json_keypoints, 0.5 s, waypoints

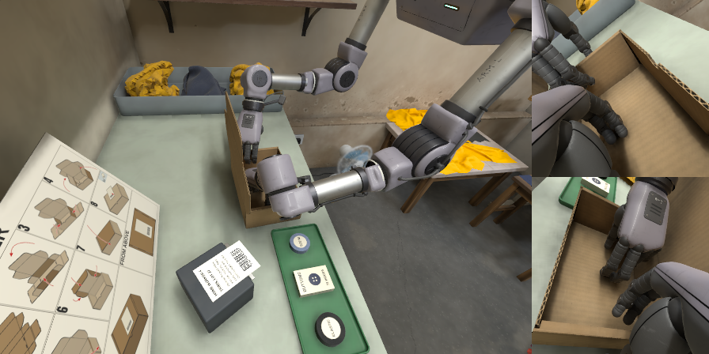R 469 -48 63, -7 -12 -99, 43 89 -14, 42, tips 15 18 124, 23 75 125, 5 75 126, -11 42 79, -27 37 60. L 475 94 17, 1 0 -100, -3 100 0, 54, tips 15 -10 124, 23 -78 125, 5 -80 125, -11 -41 65, -27 -38 58. Base. Camera 628 547 566, -23 -68 -70, -96 26 7
{"right": {"points": [477.0, -33.7, 182.3, 455.7, -75.9, 67.7, 482.1, -20.6, 59.2], "thumb": [14.7, 18.2, 123.8], "index": [23.0, 74.8, 125.3], "middle": [5.0, 75.4, 125.6], "ring": [-11.2, 42.0, 79.0], "little": [-27.0, 37.4, 59.7]}, "left": {"points": [473.5, 94.2, 136.7, 473.9, 131.2, 16.7, 476.3, 57.1, 16.8], "thumb": [15.2, -10.2, 124.0], "index": [23.3, -78.3, 124.6], "middle": [5.0, -80.4, 124.7], "ring": [-11.4, -40.5, 65.0], "little": [-27.1, -37.9, 58.0]}, "base": [0.0, 0.0, 0.000]}

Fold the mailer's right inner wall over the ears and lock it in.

{"right": {"points": [465.9, -47.5, 195.9, 451.6, -77.5, 76.4, 478.8, -21.0, 75.4], "thumb": [14.6, 17.7, 124.0], "index": [22.8, 75.0, 125.3], "middle": [5.0, 75.3, 124.7], "ring": [-11.2, 40.0, 67.0], "little": [-26.9, 37.2, 59.9]}, "left": {"points": [465.4, 95.2, 120.6, 464.2, 130.4, 0.4, 466.3, 59.1, 0.7], "thumb": [15.1, -14.0, 124.5], "index": [23.3, -80.8, 125.0], "middle": [5.0, -80.8, 125.6], "ring": [-11.4, -40.5, 64.2], "little": [-27.1, -37.9, 58.1]}, "base": [-0.1, 0.3, 0.000]}
